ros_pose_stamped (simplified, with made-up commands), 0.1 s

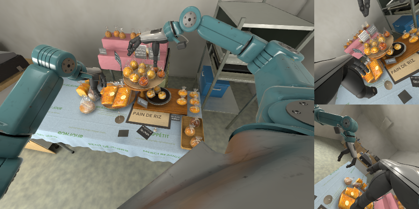R 520 -270 509, 27 27 -93, 66 65 38, 96, tips 15 -12 123, 21 106 124, 4 106 125. L 560 -70 410, 1 -1 -100, -82 57 -2, 49, tips 15 -15 124, 21 -78 125, 4 -79 125. Camera 97 -45 760, 53 -38 -76, -58 -82 0
right_pose: {position: {x: 0.5195, y: -0.2703, z: 0.5095}, orientation: {x: 0.376, y: 0.906, z: 0.178, w: 0.073}}
right_gripper: {position: 0.0960}
right_thumb: {thumb_x: 0.0150, thumb_y: -0.0120, thumb_z: 0.1231}
right_index: {index_x: 0.0212, index_y: 0.1057, index_z: 0.1242}
right_middle: {middle_x: 0.0040, middle_y: 0.1063, middle_z: 0.1253}
left_pose: {position: {x: 0.5596, y: -0.0699, z: 0.4099}, orientation: {x: -0.462, y: 0.887, z: -0.007, w: 0.004}}
left_gripper: {position: 0.0485}
left_thumb: {thumb_x: 0.0152, thumb_y: -0.0151, thumb_z: 0.1242}
left_index: {index_x: 0.0208, index_y: -0.0784, index_z: 0.1252}
left_middle: {middle_x: 0.0043, middle_y: -0.0787, middle_z: 0.1255}

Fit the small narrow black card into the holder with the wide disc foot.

right_pose: {position: {x: 0.5195, y: -0.2704, z: 0.5069}, orientation: {x: 0.376, y: 0.906, z: 0.178, w: 0.073}}
right_index: {index_x: 0.0212, index_y: 0.1056, index_z: 0.1243}
left_pose: {position: {x: 0.5590, y: -0.0707, z: 0.4069}, orientation: {x: -0.461, y: 0.887, z: -0.009, w: 0.003}}
left_gripper: {position: 0.0488}
left_thumb: {thumb_x: 0.0146, thumb_y: -0.0155, thumb_z: 0.1242}
left_index: {index_x: 0.0207, index_y: -0.0787, index_z: 0.1253}
left_middle: {middle_x: 0.0043, middle_y: -0.0786, middle_z: 0.1255}
